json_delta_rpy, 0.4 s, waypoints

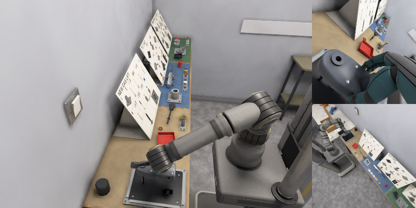R 410 165 122, 4 0 -100, -5 -100 -1, 52, tips 10 7 105, 20 71 106, 5 72 105. Base. Camera 354 669 807, 10 -79 -61, -99 -14 1

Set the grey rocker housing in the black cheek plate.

{"arm": {"position": {"x": 0.5, "y": 0.3, "z": -22.7}, "rotation": {"roll": 0.4, "pitch": 0.2, "yaw": 0.0}, "grip": 0.46, "thumb": {"thumb_x": 2.2, "thumb_y": 27.7, "thumb_z": -4.8}, "index": {"index_x": -1.1, "index_y": -14.5, "index_z": -1.3}, "middle": {"middle_x": 0.0, "middle_y": -14.0, "middle_z": -2.1}}, "base": {"forward": 0.0, "left": -0.1, "turn_left": 0.0}}
